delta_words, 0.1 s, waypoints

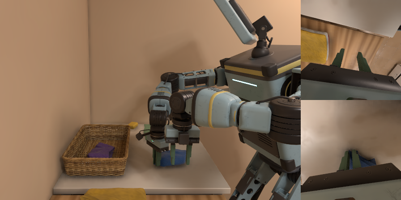R 45 517 1014, 0 100 0, -52 0 85, 10. L 115 387 776, 1 100 0, 100 -1 5, 40. Base. Camera 1337, 1 22 97, 100 -3 0

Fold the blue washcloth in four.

R right 0 tipaway 0 close 6 L right 0 cw 1 B500501500
